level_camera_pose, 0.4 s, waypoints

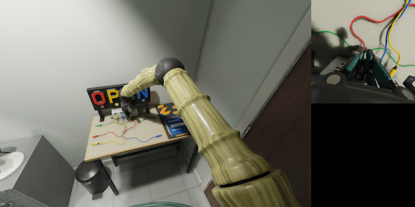R -224 710 729, -1 100 2, -97 0 -26, 11. Camera 757, 0 62 79, 100 0 0
R444677432499600502403500474011

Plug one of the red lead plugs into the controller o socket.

R444677432499600503403500475027
